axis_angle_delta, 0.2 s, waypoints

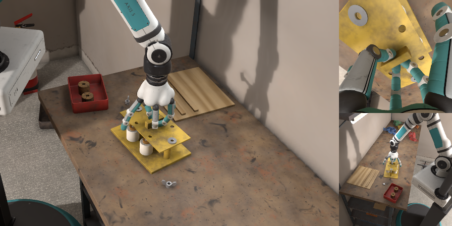R 519 69 99, 1 0 -100, 66 -76 0, 12, tips 0 -12 145, 89 -29 145, 8 13 145, -7 13 145, -89 -29 145. Base. Camera 583 -946 948, -2 78 -62, 100 7 7

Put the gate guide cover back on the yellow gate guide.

position: -0.3 0.0 -1.3; rotation: -0.57 0.82 -0.06 0.4; gripper: 1.3; thumb: 0.0 3.1 -2.5; index: 0.0 0.0 0.0; middle: -1.5 -2.2 -1.9; ring: 1.5 -2.3 -2.0; little: 0.0 0.0 0.0
base: 0.0 0.0 0.0
